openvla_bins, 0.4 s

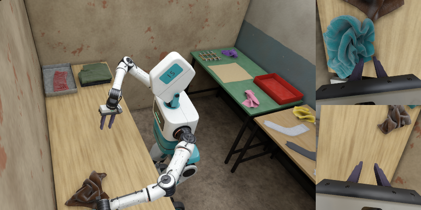R -333 139 1514, -32 79 53, -81 7 -59, 44. L -293 660 1211, -20 78 60, 81 -21 55, 37. Base. Camera 2134, 11 -75 -66

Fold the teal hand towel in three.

128 128 128 128 128 128 89 126 129 126 127 128 128 49 128 128 128
